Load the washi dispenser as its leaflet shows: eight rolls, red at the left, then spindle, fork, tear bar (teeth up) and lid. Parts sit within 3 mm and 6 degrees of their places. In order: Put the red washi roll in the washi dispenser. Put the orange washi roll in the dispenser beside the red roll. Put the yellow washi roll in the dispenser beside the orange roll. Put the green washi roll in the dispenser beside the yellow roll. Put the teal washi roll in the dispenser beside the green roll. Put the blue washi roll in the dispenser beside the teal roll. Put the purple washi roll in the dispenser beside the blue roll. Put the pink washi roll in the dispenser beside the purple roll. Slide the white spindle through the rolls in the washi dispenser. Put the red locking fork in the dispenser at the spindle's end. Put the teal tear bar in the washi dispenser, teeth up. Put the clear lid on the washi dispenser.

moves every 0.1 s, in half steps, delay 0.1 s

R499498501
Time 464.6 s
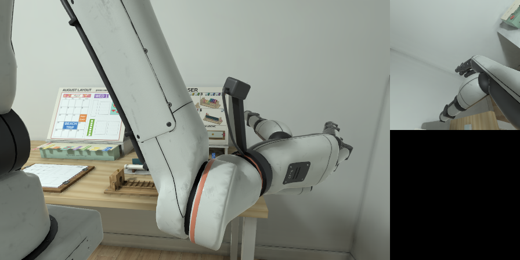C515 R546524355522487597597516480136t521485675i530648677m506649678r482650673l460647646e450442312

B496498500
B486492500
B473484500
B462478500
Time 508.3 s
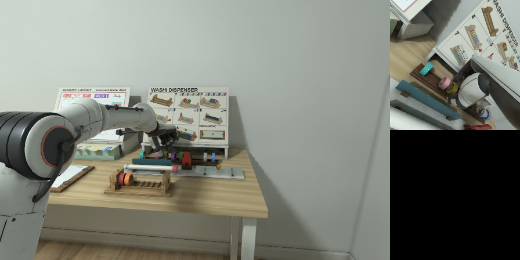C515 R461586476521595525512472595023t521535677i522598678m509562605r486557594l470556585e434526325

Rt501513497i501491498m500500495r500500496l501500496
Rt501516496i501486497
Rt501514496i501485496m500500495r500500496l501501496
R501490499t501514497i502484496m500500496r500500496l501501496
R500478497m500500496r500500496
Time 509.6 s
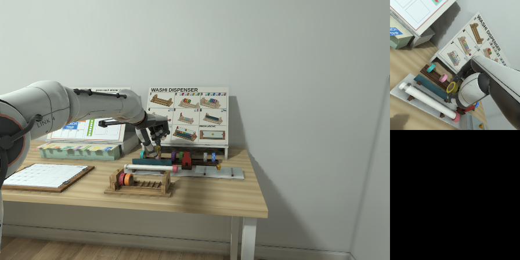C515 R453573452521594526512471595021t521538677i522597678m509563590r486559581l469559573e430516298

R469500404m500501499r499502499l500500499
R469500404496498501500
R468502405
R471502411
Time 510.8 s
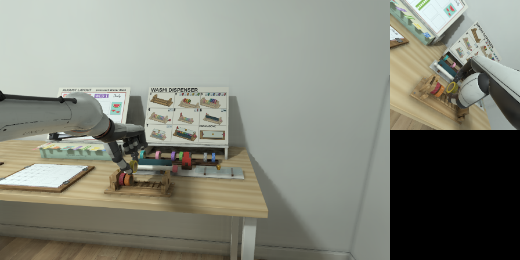C515 R441573418521595525511473596021t521538677i522597678m509564589r485561580l468559572e427516266

hold
R500500500
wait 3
R501510499
R501520499
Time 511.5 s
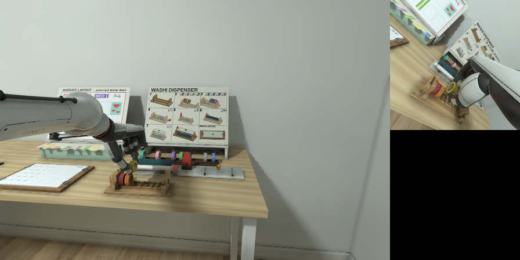C515 R441574418521595525511473596021t521538677i522597678m509564589r485561580l468559572e427516266

R501534499
R499542499501502501500
R499540499
R501528499
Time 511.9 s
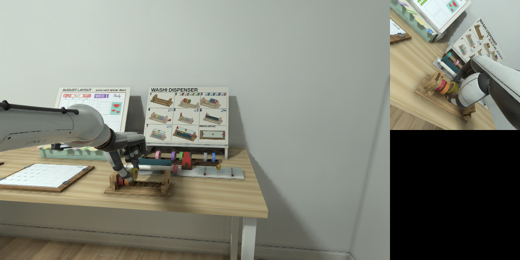C515 R441582418520595525512473595021t521538677i522597678m509564589r485561580l468559572e428516267

R501520499
R501514499
R501508499
hold
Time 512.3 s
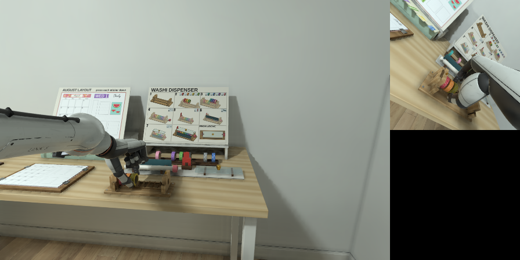C515 R441586417520595525512472595021t521538677i522597678m509564589r485561580l468559572e427516267

hold
Rt501511498i501489498
Rt500504499i500496499
Rt500499500i500501500
Rt500499500i500501500
Rt500498500i500502500
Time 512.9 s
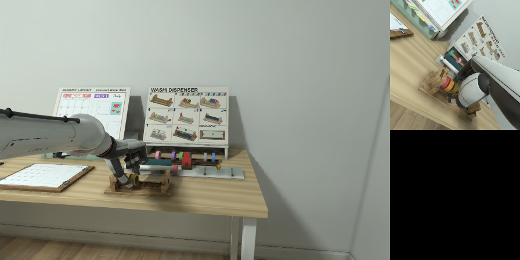C515 R441586417520595525512472595024t521536677i521599678m509564589r485561580l468559572e427516267

Rt500498500i500502500
Rt500497500i500503500
Rt500496500m500499503r500499502l500499502
Ri500501500m500499508r500500505
Rm500499508r500498505l501497507
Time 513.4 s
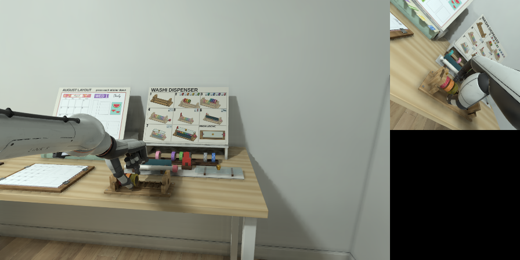C515 R441586417520595525512472595029t521533677i521602678m509563590r485560581l468559573e427516267

R500496500m500500509r500498509l501499504
R500486500m500500508l502498507
R500472500m500499507r500499506l501499506
R501454501m500499505r500499504
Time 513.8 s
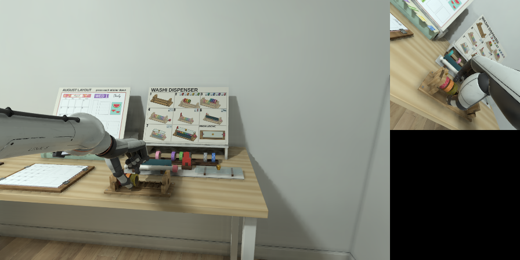C515 R441584418520595525512472595030t521531677i521602678m509563602r486558590l469556580e427516267

R507444507
R523452531l501500501
R539468557r500500501l501500501
R551484574
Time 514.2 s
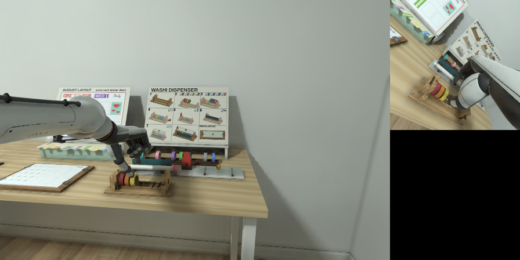C515 R444574422520595525512473595029t521531677i521602678m509561605r486557593l470555584e427515273

R556492582
R558500584
R559502582
R561504584
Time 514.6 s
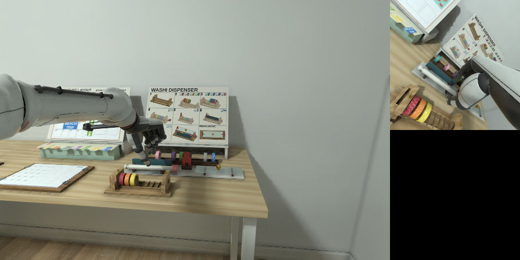C515 R456572440520595523512474596029t521531677i521602678m509561605r486557594l470555585e430515293

R559506585
R559506585
R558506584504500499500
R555506578504498499500
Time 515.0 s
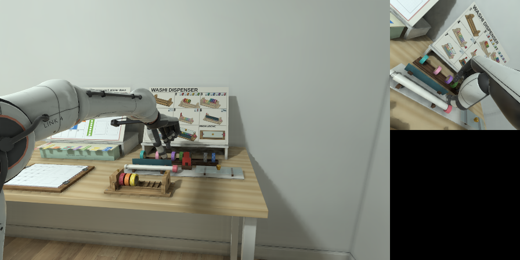C515 R469574459520595523512474596029t521531677i521602678m509561605r486557594l470555585e435520313

R551504571
R538502555
R524500533
R511498514
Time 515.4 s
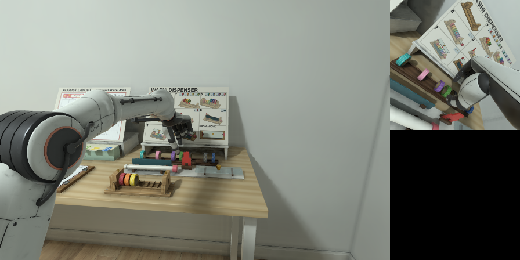C515 R479575473520595524511474596029t521531677i521602678m509561605r486557594l470555585e440526326

R503498503
hold
hold
hold
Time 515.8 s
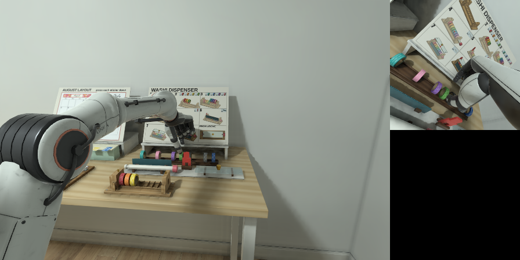C515 R480575474520595525511473596029t521531677i521602678m509561605r486557594l470555585e440526326

hold
hold
R499496499
hold
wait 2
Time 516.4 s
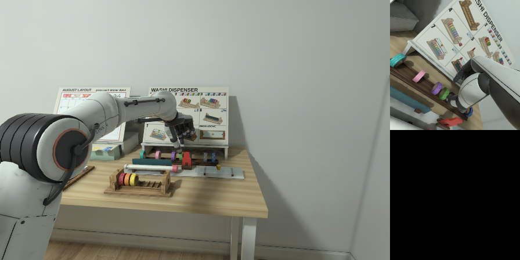C515 R480575474520595525511472595029t521531677i521602678m509561605r486557594l470555585e440526326

R500514497
R500530497
R500540497
R501538499
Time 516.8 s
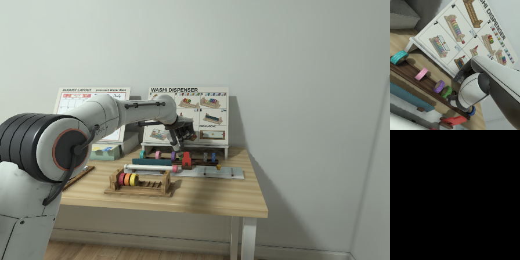C515 R480581474520595525511472596029t521531677i521602678m509561605r486557594l470555585e440526325

R501532499
R500524497
R500510497
hold
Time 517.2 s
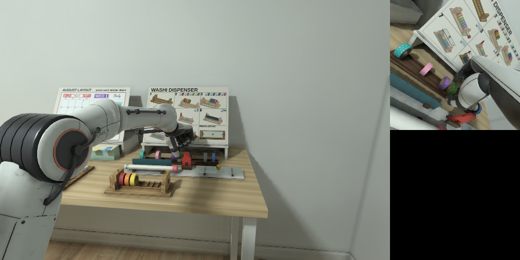C515 R480586474520595525511472595029t521531677i521602678m509561605r486557594l470555585e440526326

hold
Rt501503500i500497500
Rt501505500i500492500
Rt500505500i500494500
Rt500505500i500495500
Rt500502499
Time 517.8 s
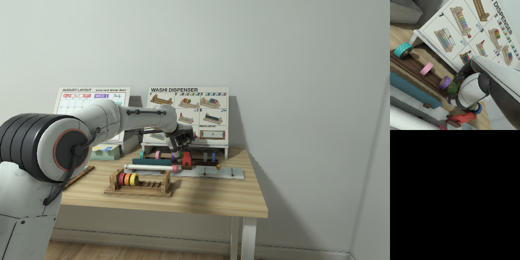C515 R480586474520595525511472595023t521535677i522597678m509561605r486557594l470555585e440526326

Rt501507498i501492498m500500497r500500497l500500498
Rt501513497i502486496m500499495r500500496l501500496
Rt501514497i502485496r500500496l501501496
R499496499t501515497m500500495r500500496l501501496
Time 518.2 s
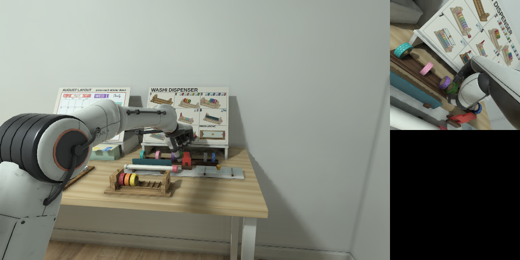C515 R480586474520595525511472595021t522536676i522595678m509561602r486557591l470555582e440526326

R499484499m500500495r500500496l501501496
R497468494r500501496
R489450477m500500496r500501496l500501497
R476444456m500500496r500501496l500501497
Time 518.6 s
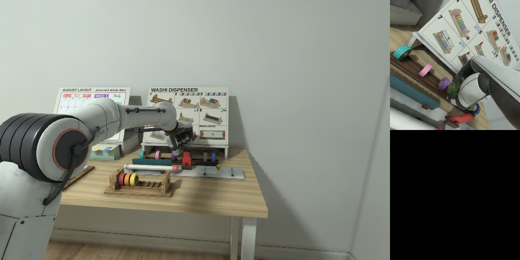C515 R479582473520595525511472595021t521536676i522595678m509561596r486558586l470557577e440525323

R462452433
R455470418m500501496r500501496l500501497
R449484409
R447492407
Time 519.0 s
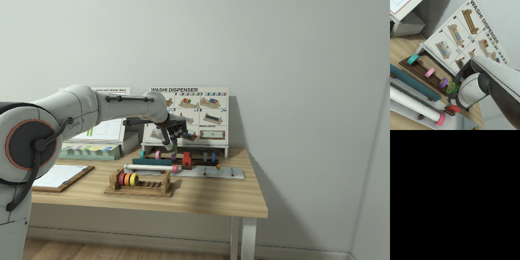C515 R471573458521594526511471595021t521536676i522595678m509562591r486558582l469558574e434518306

R448498408m500502498r499502498l500501499
R449500409
R447502409
R448500408
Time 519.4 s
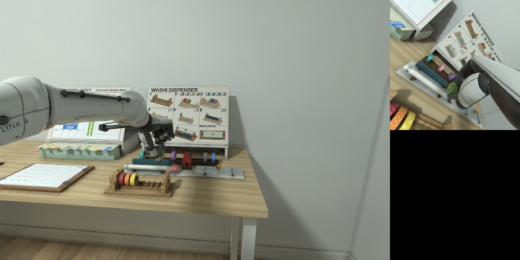C515 R459573438521594527511471595022t521536676i522595678m509564589r486560580l469559572e428515285

R449502412
R454502419
R465502439
R479500462
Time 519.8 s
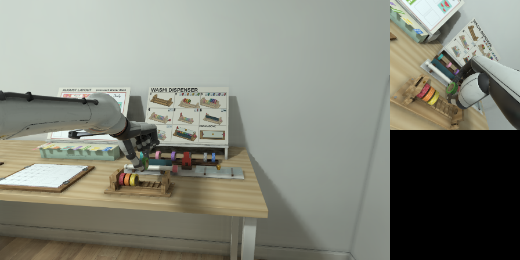C515 R448573420521594527511471595022t521536676i522595678m509564589r485560579l469559572e426516267

R490502482
hold
hold
hold
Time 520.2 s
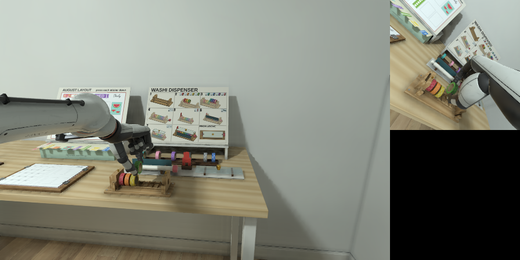C515 R446573417520595526511472595022t521536676i522595678m509564589r485560579l469559572e426517265

hold
hold
hold
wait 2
R501510501
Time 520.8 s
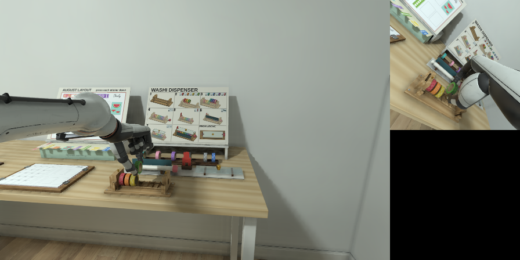C515 R446573417520595525511472595022t521536676i522595678m509564589r485560579l469559572e426516266

R501520501
R503534500500502500500
R501542499
R500540500
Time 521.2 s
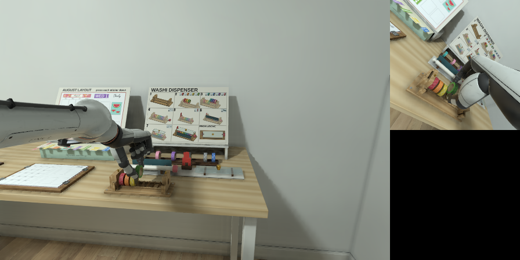C515 R446580417520595525512473595022t521536676i522595678m509564589r485560579l469559572e427516267

R500528500
R501520499
R501516499
hold
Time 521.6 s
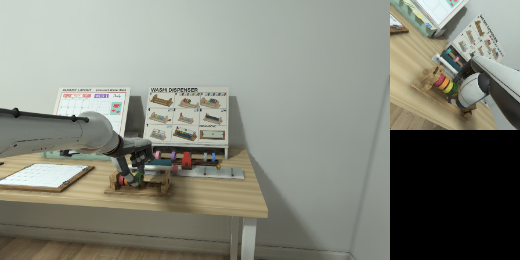C515 R446586417520595525512473595022t521536676i522595678m509564589r485560579l469559572e427516267

hold
hold
Rt502511498i501490498r500501500
R500500500t500504499i500497499
Rt500499500i500501500r500500499
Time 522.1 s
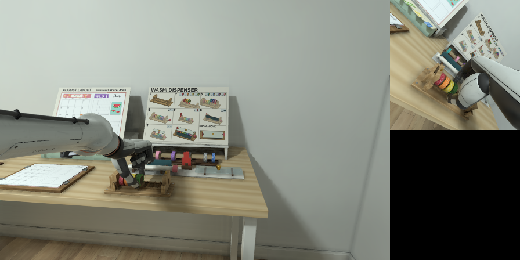C515 R446586417520595525512472595023t522536676i521596678m509564589r486561580l469559572e427516267

Ri500501500r500499500
Rt500498500i501501500
Rt500498500i500502500
Rt500497500i500503500
Ri500502500
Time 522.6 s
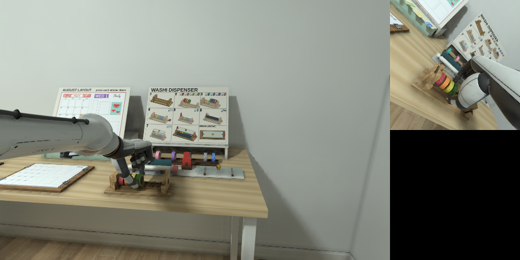C515 R446586417520595525512472595027t521533676i522599678m509564589r486560580l469559572e427516268

R501496499i500502500m500498507r500498503l500499502
R501482499m500497510r500498509l501497507
R500466500m499499512r500498507l501498505
R499450504m499500509r500499505l501498508
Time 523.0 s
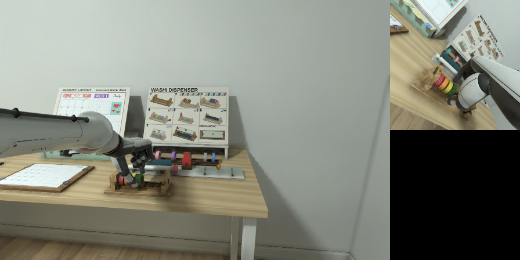C515 R446582417520595525512472595028t521532676i522601678m509561598r486557587l469557578e427516267

R497444517i500501500m500501506r500500503l501499506
R490454547r500500503
R484472578m500500502r500500503
R480486599r500500503l500500501
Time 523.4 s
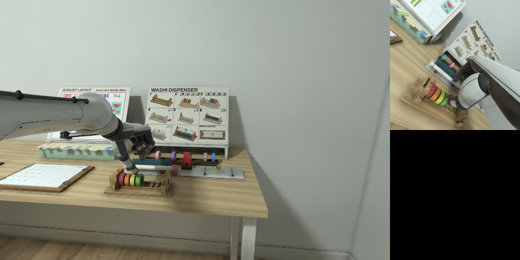C515 R444573427520595524512473596029t521531677i522602678m509562604r486557590l470556584e428515276

R478496603501500499500r500500503
R477504605
R478506606
R480506605
